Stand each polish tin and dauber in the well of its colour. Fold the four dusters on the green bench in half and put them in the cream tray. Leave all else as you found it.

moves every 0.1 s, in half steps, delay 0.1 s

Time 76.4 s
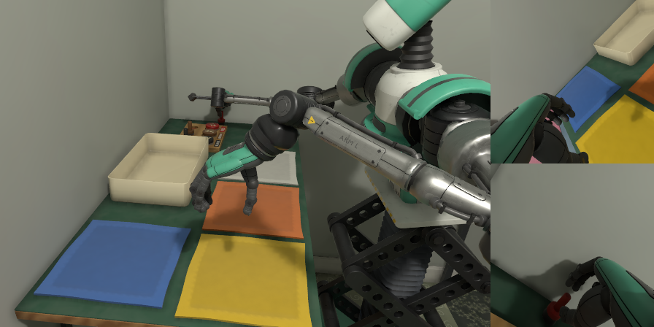C526 R479623627504585552506448585032t515523624i524570626m507570625r490540566l478539559e559590561 L497591393500600500596500473060t515490624i521415625m504415625r488415622l473413609e580554326

R502508502
R502510502
R502510502
R499508504
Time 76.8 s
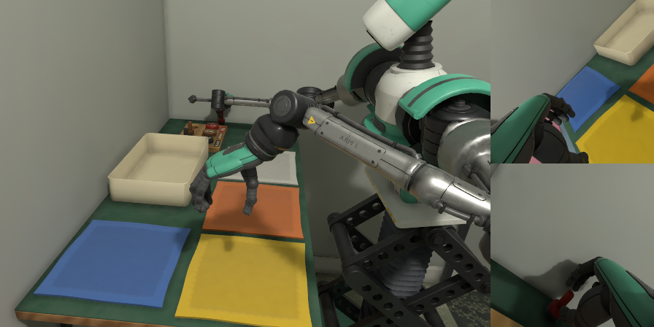C526 R479625628504585552506448585032t515523624i524570626m507570625r490540566l478539559e559591561 L497591393500600500596500473060t515490624i521415625m504415625r488415622l473413609e580554326

R500508502
R500506502
hold
hold
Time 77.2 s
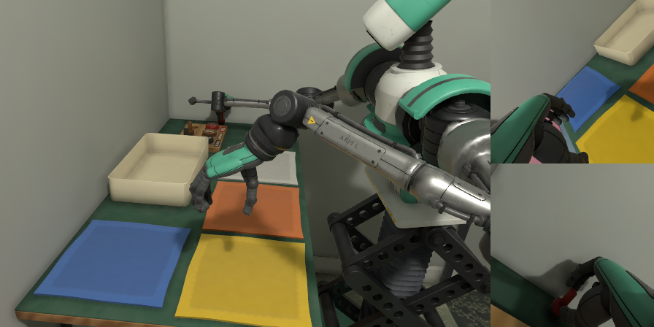C526 R479626629504585552506448585032t515523624i524570626m507570625r490540566l478539559e559591561 L497591393500600500596500473060t515490624i521415625m504415625r488415622l473413609e580554326

hold
R500500500t500505500i500494500m500495500
hold
Rt500505500i500493500m500494500
Rt500505500i500493500m500494500
Rt500504500i500493500m500494500
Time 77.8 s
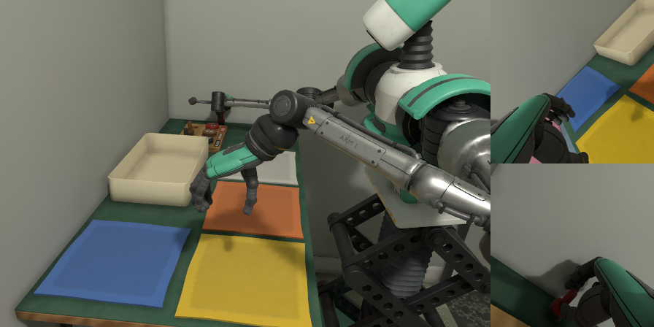C526 R479626629504585552506448585020t515529624i524563626m507564626r490540566l478539559e559591560 L497591393500600500596500473060t515490624i521415625m504415625r488415622l473413609e580554326

Rt500504500i500493500m500494500
Rt500500499i499493500m500494500
Rt500502499i499497499m500498499
Rt501508498i499497498m500498498r500500499l501501499
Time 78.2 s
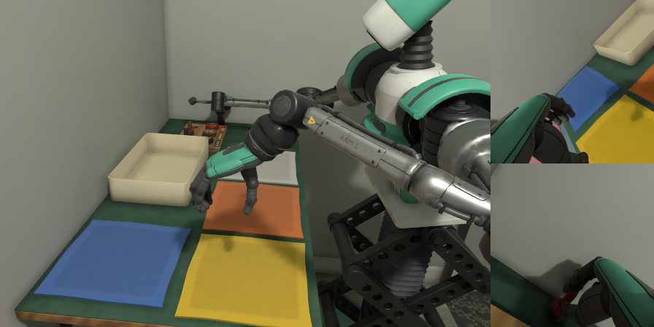C526 R479626629504585552506448585012t515530624i524555627m507558626r490540566l478539559e559591560 L497591393500600500596500473060t515490624i521415625m504415625r488415622l473413609e580554326

Rt501513497i499497498m499497498r500500497l501501497
hold
Ri499496498m500495498r500500497l501500497
Rr500500497
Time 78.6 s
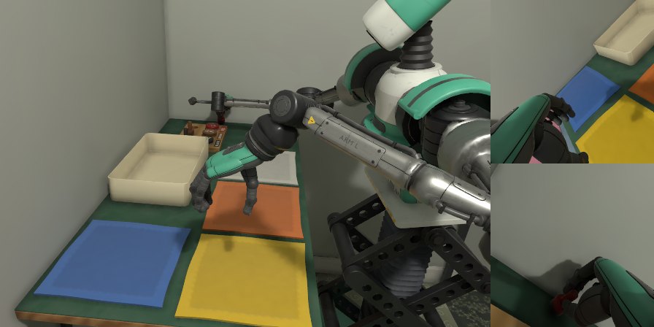C526 R479627629504585552506448585009t515534624i524555625m506559625r490540563l479540556e559591560 L497591393500600500596500473060t515490624i521415625m504415625r488415622l473413609e580554326

Rl500501498
Rr500500497l500500498
R500496498
R501490496i499496499r500501497l500501498
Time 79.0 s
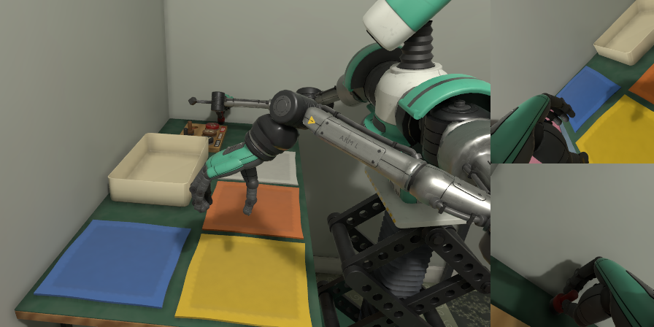C526 R479626629504585552506448585009t515533624i524555625m507558625r490540560l479540554e559591560 L497591393500600500596500473060t515490624i521415625m504415625r488415622l473413609e580554326

R501480494
R499466492498500500500
R498452488498496500500r500501499l500501499
R496442483496492499500
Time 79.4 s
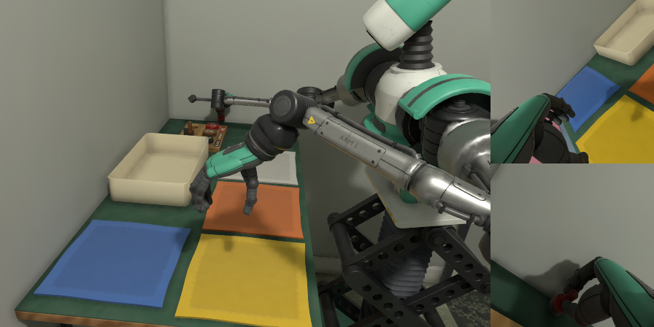C526 R479621627504586551506449586009t515533624i524555625m507558625r490541557l478541552e560590562 L497591393500600500596500473060t515490624i521415625m504415625r488415622l473413609e580554326

R491448480494486499500
R485462482492478499500r500501499
R481480481490470497500
R478490483491468495500
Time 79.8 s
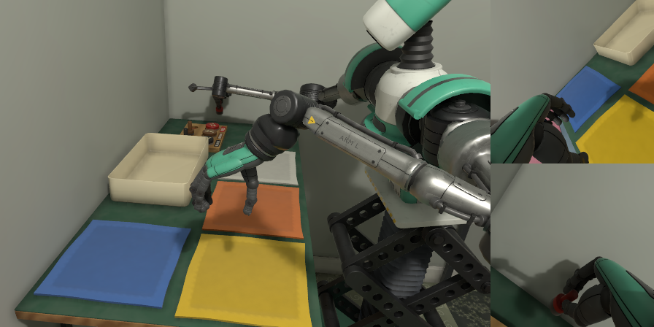C526 R476612623498588548494452588009t515533624i524555625m507558625r490542556l478542551e564588566 L497591393500600500596500473060t515490624i521415625m504415625r488415622l473413609e580554326

R476494482490468497500e521488519
R476496484490468497500
R478496485490468497500
R478496485490468497500
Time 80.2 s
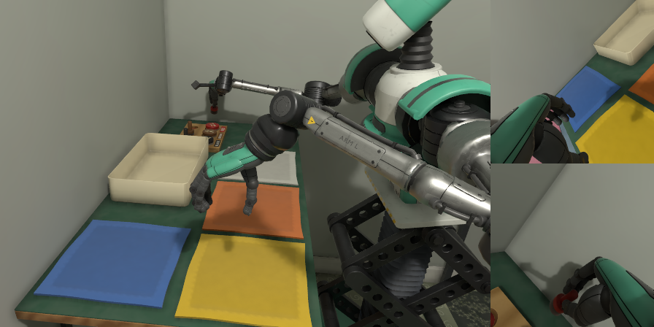C526 R471611619491591541473458587009t515533624i524555625m507558625r490542556l478542551e568586569 L497591393500600500596500473060t515490624i521415625m504415625r488415622l473413609e580554326

R478496485490468497500
R478496485490468497500
R478496485490468497500
R476496484490466497500
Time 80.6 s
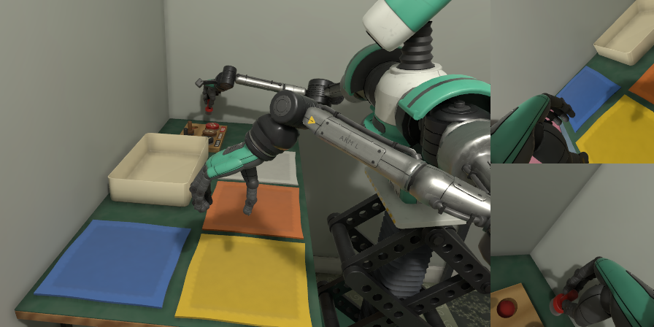C526 R467610615485593532453464581009t515533624i524555625m507558625r490542556l478542551e570584571 L497591393500600500596500473060t515490624i521415625m504415625r488415622l473413609e580554326

R476498486488466496500
R476500486490468497500
R474506484490468497500
R469514479492468497500t499509498r499501499
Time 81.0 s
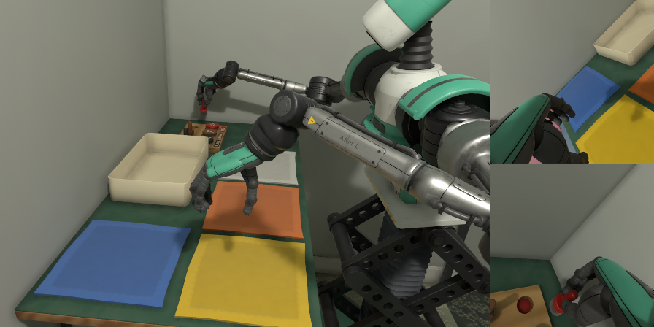C526 R461610612481596522434471570009t515533624i524555625m507558625r490542556l478542551e570583571 L497591393500600500596500473060t515490624i521415625m504415625r488415622l473413609e580554326

R467524479493470495500
R469532479495474495500
R474532484496480497500
R483524489498488500500
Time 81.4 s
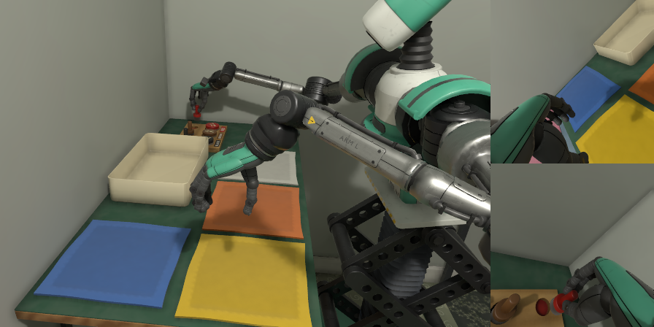C526 R455616607481597514421476556008t514533624i524555625m507559625r489543556l478542551e566584569 L497591393500600500596500473060t515490624i521415625m504415625r488415622l473413609e580554326

R491514493500494500500t501509497i500497499
R496504497
hold
hold
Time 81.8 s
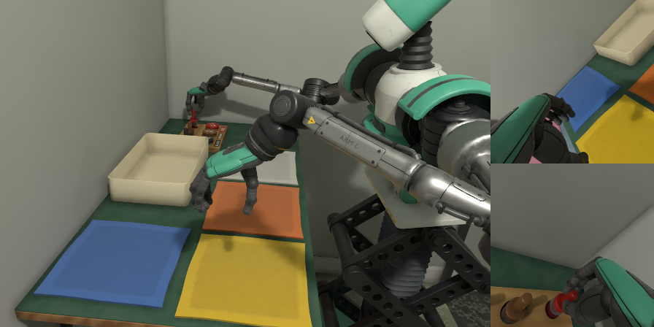C526 R453618606481597513419477553008t515533624i524555625m507559625r489543556l478542551e565585568 L497591393500600500596500473060t515490624i521415625m504415625r488415622l473413609e580554326

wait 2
R500500500
R500502500
R500506500500498500500
R502508500
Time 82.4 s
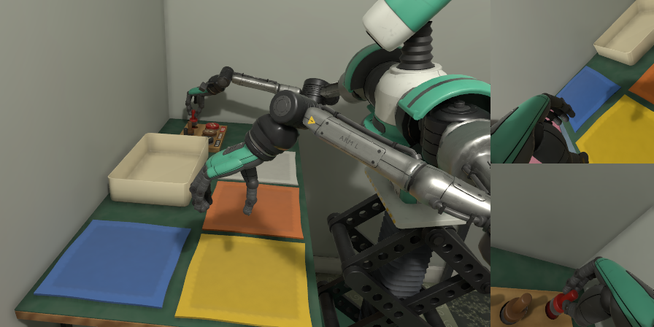C526 R453619606480597513418477553008t515533624i524555625m507559625r489543556l478542551e565585568 L497591393500600500596500473060t515490624i521415625m504415625r488415622l473413609e580554326

R502510500
R500508500
R500510500
R500508500
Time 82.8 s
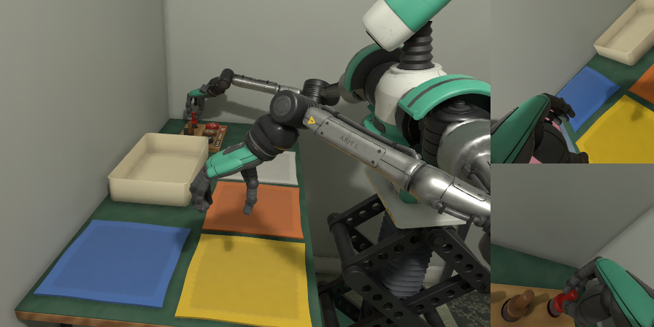C526 R453621606480597513418477552008t515533624i524555625m507559625r489543556l478542551e565585568 L497591393500600500596500473060t515490624i521415625m504415625r488415622l473413609e580554326

R500510500
R500508500
R500510500
R500510500
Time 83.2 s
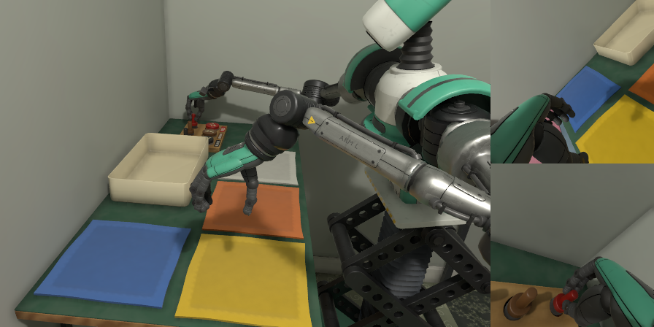C526 R453623606480597513418477553008t515533624i524555625m507559625r489543556l478542551e565586567 L497591393500600500596500473060t515490624i521415625m504415625r488415622l473413609e580554326

R500510500
R502510500
R502510500
R500500500t501508497m499494497
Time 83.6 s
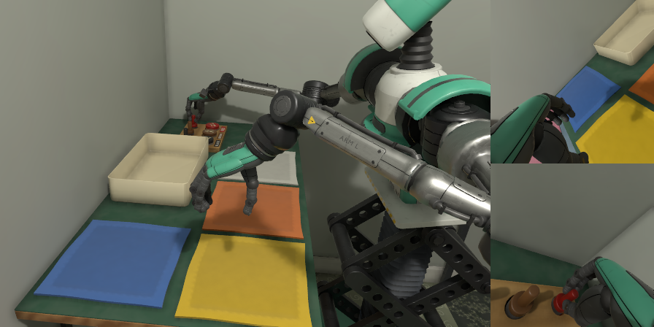C526 R453624606480597513418476553008t515534624i524555625m507559625r489543556l478542551e565586567 L497591393500600500596500473060t515490624i521415625m504415625r488415622l473413609e580554326

hold
hold
hold
hold
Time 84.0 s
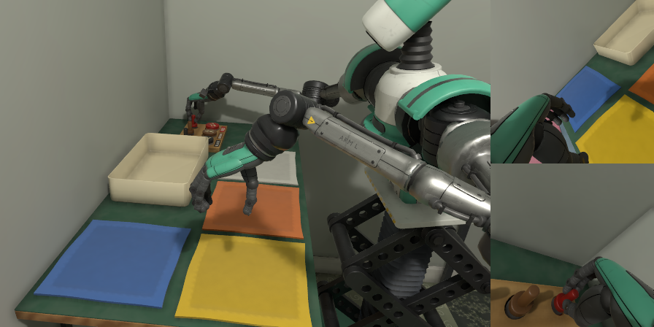C526 R453624606480597513418477553008t515534623i524555625m506558625r489543556l478542551e565586567 L497591393500600500596500473060t515490624i521415625m504415625r488415622l473413609e579554326

hold
Rt501507498i499497499m500495498
Rt500503499i499499499m500498499
Rt500499500i500501500m500501500
Rt500499500
Rt500498500i500502500m500502500
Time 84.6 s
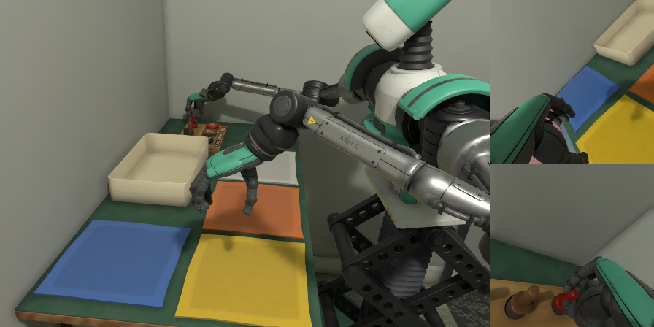C526 R453624606480597513418477553010t515533623i524556625m506560625r489543556l478542551e565586567 L497591393500600500596500473060t515490624i521415625m504415625r488415622l473413609e580554326

Rt500498500i500502500m500502500
Rt500496500i500504500m500504500
Rt500490500i500513500m500509500r500498504l501498503
Rt500490501i500514500m500510500r500499504l500499503
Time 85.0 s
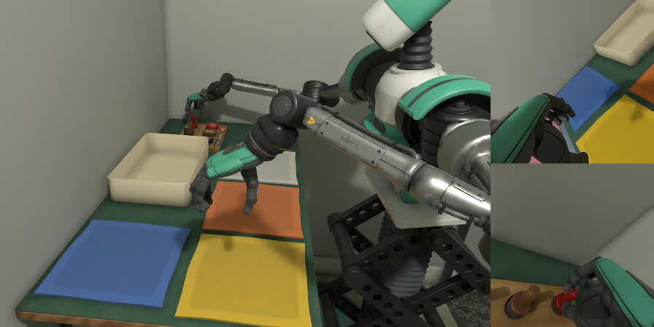C526 R453624606480597513418477553021t515528624i524562625m506565625r489542557l478541552e565586567 L497591393500600500596500473060t515490624i521415625m504415625r488415622l473413609e580554326

Rt500494501r500498507l501498505
Ri499504500l500500503
Rr500500503l500500503
Rr500500502l500500502
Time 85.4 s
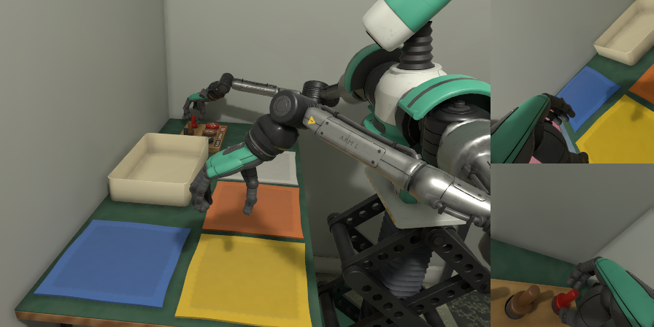C526 R453624606480597513418477553036t515522625i523572625m506572625r490541564l478540558e565586567 L497591393500600500596500473060t515490624i521415625m504415625r488415622l473413609e580554326

Rr500500502
Rl501500501
Rr500500502l501500501
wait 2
Rl500499501 Lt500501500i500498500
Lt500507501i501492501m500496501r500511498l500503500
Lt500514500i502485500m501488501r500529486l503524498
Lt500518499i502486500m502482500r502541464l506543481
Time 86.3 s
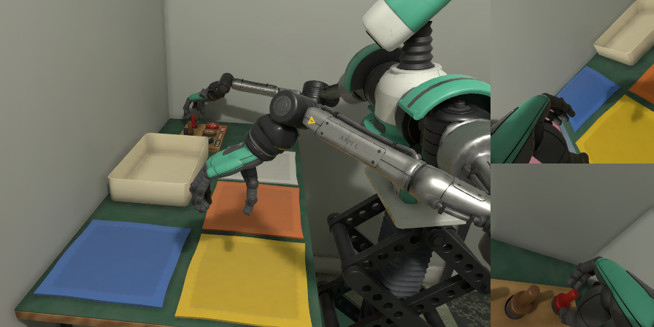C526 R453624606480597513418477553036t515522625i523572625m506572625r490540566l478539560e565586567 L497591393500600500596500473069t515495625i521409626m504413626r488422620l473416610e580554326

Lt500514498i502488498m502484499r502531452l506541458
Lm501490499r502513463l501521458
hold
Ll500498490
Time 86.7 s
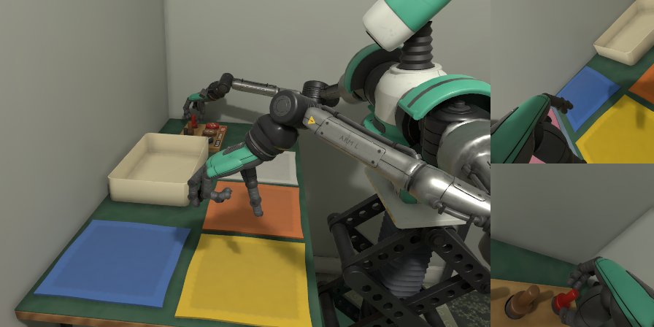C526 R453624606480597513418477553036t515522625i523572625m506572625r490540566l478539560e565586567 L497591393500600500596500473096t515511623i524395624m506394625r490460570l478462567e580554326

R500498500 Lr500500498
R502490500 Ll500499497
R502480500t500499500i500501500m500501500 L500502498t500499500i500501500m500501500l501500498
R502460500498500500500 L503506496
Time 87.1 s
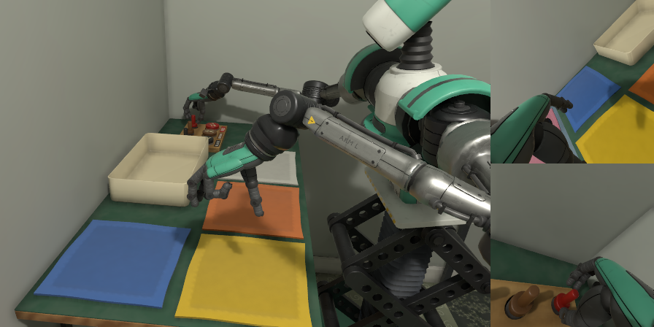C526 R453623606480597513418477553036t515522625i523572625m506572625r490540566l478539560e565586568 L497591393500600500596500473096t515512623i524394624m506394625r490460566l478461560e580554326

R503438496 L505510495i500502501
R509426479 L505514493t500499501m500502500
R517432454500496498500t501499500i500501500m500501500 L503516490t500498501i500502501m500503500
R524454431499492496500 L503516490
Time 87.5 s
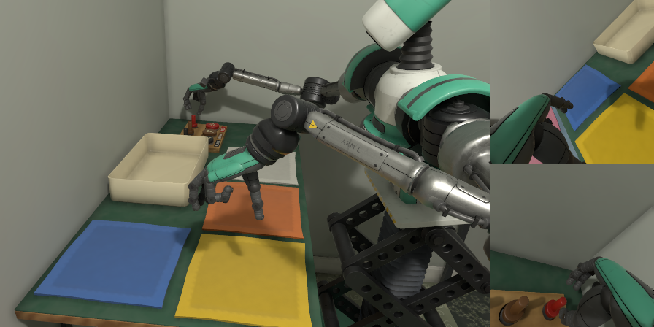C526 R454611604480597512418477552038t514521625i523573625m506573625r490540566l478539560e567583570 L497593392500600500596500473096t515511623i524396625m506396625r490460566l479461559e582554326

R527480413499490496500 L505516491t500499500m500501500
R529498403499490496500t500499500 L505516491t500498501m500501500
R529502401499488496500i500501500m500501500 L505516491t500492502i500503501m500504500r500500499l500500499
R529500401497488495500t500499500 L503516490t500497500i500502500m500503500r500500499l500500501
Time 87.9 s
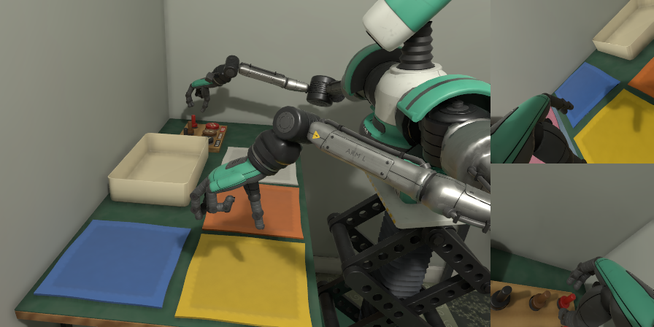C526 R460607586482598511414479547039t515520624i523574625m506574625r490540566l478539560e574583573 L498597390500600500596500473096t515508624i524398625m506398625r490460566l479461559e585554325

R529500401497488495500t500499500e521494509 L505516491t500496501i500501500l501500500
R529500401497488495500 L505516491t500504499i500496499r500500501l500500501
R531502401499488496500t500499500i500501500m500501500 L505518493t500500499i500498499m500503500
R529502401499488496500 L503518492t500499499i500499499
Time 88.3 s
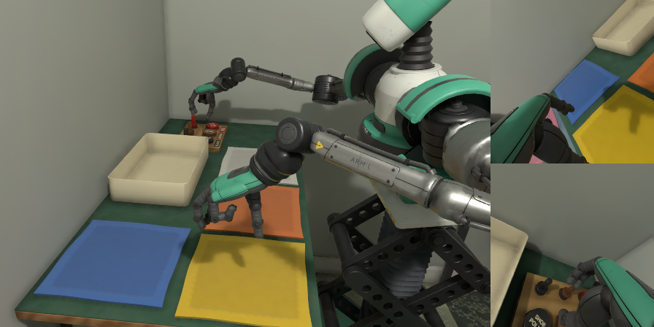C526 R466607566484598508410482539041t515519624i524575625m506575625r490540566l478539560e577582574 L499600388500600500596500473090t515505625i523400626m506400625r490460566l479461560e587554325

R529502401497490495500t500499500 L503516490t500497499i500500499m500503500
R527500401497490495500 L503516490500498500500t500498500m500502500
R529498401499488496500t500499500m500501500 L505516491t500498500i501497498m500503500
R529498401499488496500 L505516491t500497501i501499499m500501500
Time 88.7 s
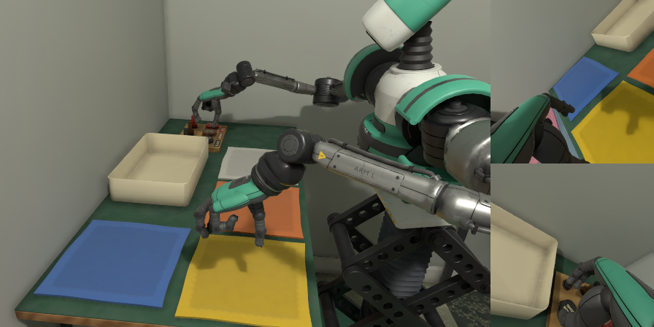C526 R472607546486599506407485533043t515518624i524576625m506576625r490540566l478539560e575585572 L500604386500600500596500474083t515502624i523404627m506404625r490460567l478461560e589554325

R529498403499488496500t500499500i500501500 L505516491t500489501i500496499m500504500r500500498l501500498
R527500403499488496500 L505516491t500498500i500493498m500502500r500500499l501500500
R527500401499488496500t500499500 L505516491t500500499i500499498m500503500
R529500401499488496500e466522473 L503518490i501504498r500500501
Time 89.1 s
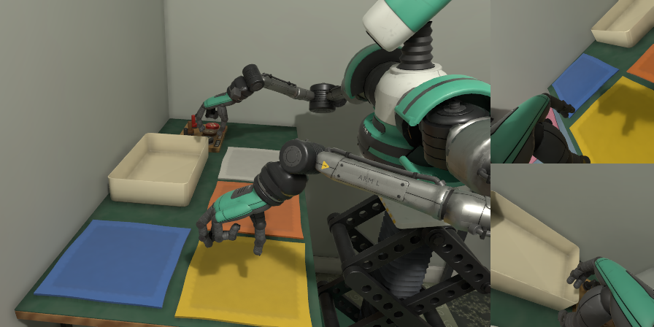C526 R479607526488599505404487525044t515517624i524576625m506577625r490540566l478539560e570591567 L501607385500600500597500474076t515496625i523403627m506407625r490460565l479461559e591553325

R529498401497488495500t500499500i500501500m500501500e464520468 L503518492t500499500m500502500
R529500401499490496500e461524462 L503516490t500494501i500496500m500503500
R529500401499490496500e458526455 L505516491t500499500i500496500m500501500
R529500401499488496500t500499500e456526453 L505516491t500499500i500501500
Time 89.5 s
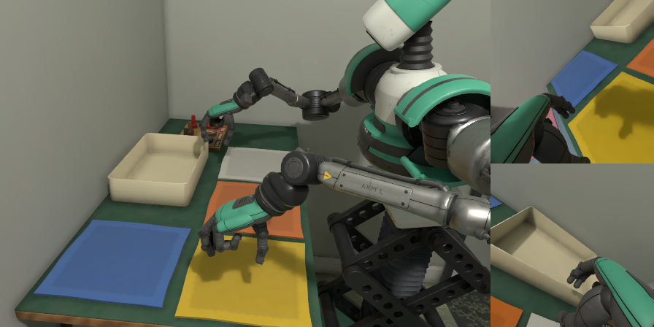C526 R485607506491600503402490518046t515517624i524577625m506577625r490540566l478539560e562595560 L502611383500600500597500474073t515495625i524404626m506410625r490460566l479461560e593552325

R529498403499488496500i500501500m500501500e455524449 L505516493t500492500i500509500m500504500r500500498l500500498
R529500401499488496500e456522445 L503516492t500499500i500501500m500503500r500500499l500500499
R529500401498488498500t500499500 L505516491t500499500i500503500m500503500r500500501
R529500401498488498500 L506516489i500502499r500500501l500500501
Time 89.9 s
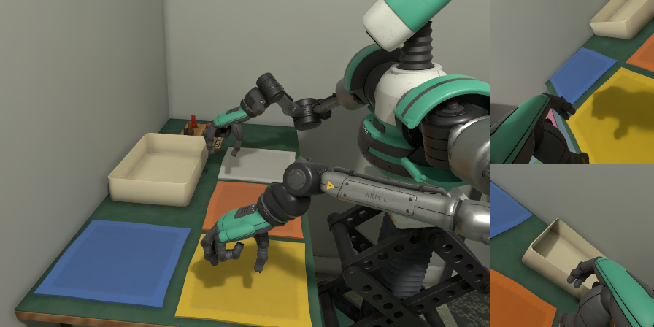C526 R491607486493600502401493509047t515516624i524578625m506578625r490540566l478539560e553600548 L503614381500600500597500474066t515492625i524408626m506413625r490460565l479461559e594552325

R529498403499490496500i500501500m500501500 L505516491t500499500m500502500
R529500403499490496500 L503518490i500504500
R529500403499488496500t500499500 L503516492t500497500i500502501m500502500
R529504403499488496500e468502431 L505516491t500501500i500501500m500501500
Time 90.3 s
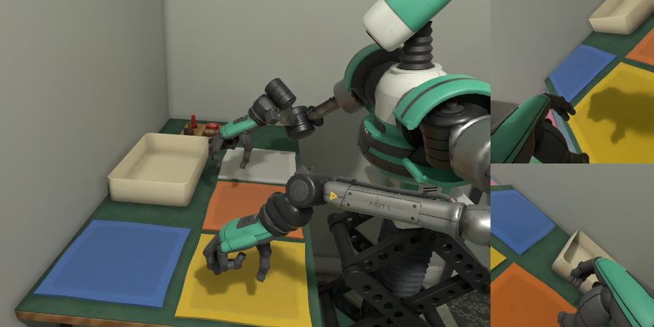C526 R497608466495600500400495502049t515515624i524579625m506579625r490540566l478539560e546602534 L504618379500600500597500474063t515491625i524413625m506415625r490460566l479461560e596552325

R529506403499490496500 L505516491t500499500i500501500m500501500
R528518405498492498500 L505518491500498500500t501490499i500506499m500506499r500500498l500500499
R528532409498492498500e482496445 L505516493t500499500i500503500m500503500r500499500l501500500
R525546415e473476464 L503516492t500499500i500501500r500500501l501500500
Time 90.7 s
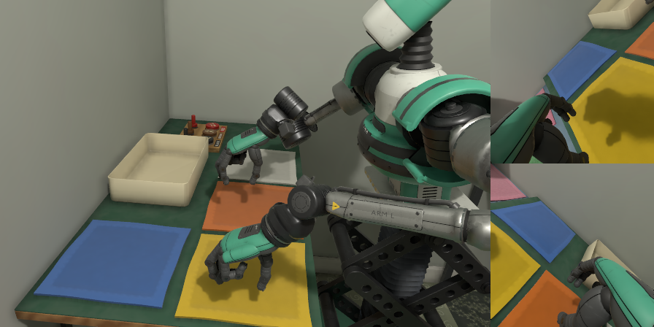C526 R503610446498600500400498495050t515515624i524579625m506579625r490540566l478539560e541603520 L505621377500600500597500475053t516486624i524417625m506419625r490460565l479461559e597551325

R522552420500496500500e464462468 L503516490t499501500i500501500m500501500r500500501l500500501
R519552426e475474464 L503516490t500498500
R518548434498498498500e492496458 L505514493t500501500i500501500m501500500
R513536451498498498500 L503508494t500499500i500501500m501500500
